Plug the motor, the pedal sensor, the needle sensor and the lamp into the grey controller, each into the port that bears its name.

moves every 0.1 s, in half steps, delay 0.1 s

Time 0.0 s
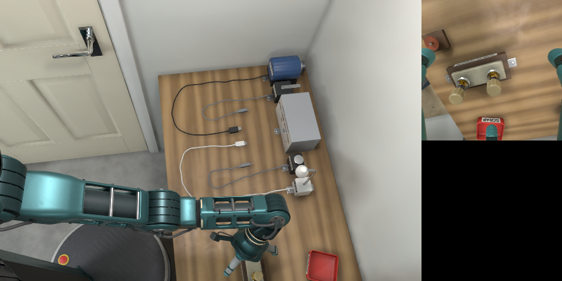C567 R529780282500600500562500579148t500416653i573542653m427542653e474713294

hold
R507496502502502499500t500506500i495497500m505497500
R516490505506506498500t500512500i490494500m510494500
R528480508511510496500t500511500i490494500m510494500
R537474511518514497500t500508500i491495500m509495500
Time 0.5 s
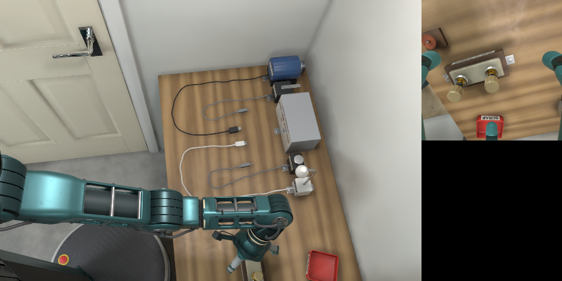C567 R532778284501600504565496576129t500427653i563536653m437536653e477709293

R540468515520518496500t500506500i491495500m509495500
R541464518524524495500t500505500i491495500m509495500
R538464520525526492500t500506500i491495500m509495500
R532468521525528492500t500507500i491495500m509495500
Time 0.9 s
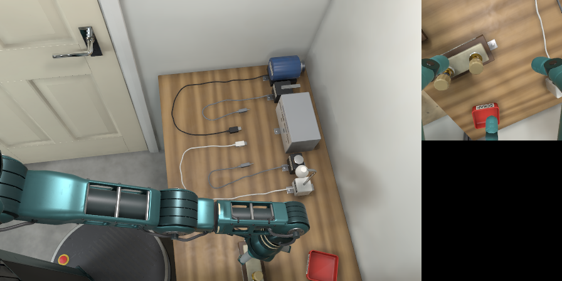C567 R540771288507598519575483564108t500434653i553530653m447530653e485696289

R526476523525528492500t500508500i490494500m510494500
R526482523525528492500t500508500i490494500m510494500
R524492524524528490500t500508500i490494500m510494500
R524496524524528490500t500508500i490494500m510494500
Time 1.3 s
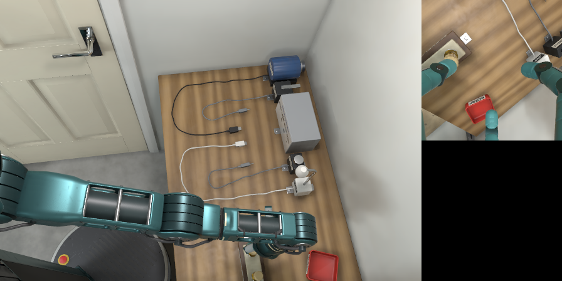C567 R546767293518593533585469543083t500445653i541523653m459523653e487693286

R519502526524526490500t500508500i489494500m511494500
R519502526524526488500t500510500i489494500m511494500
R512506526524528488500t500512500i495497500m505497500
R510506524524528488500t500512500i496498500m504498500
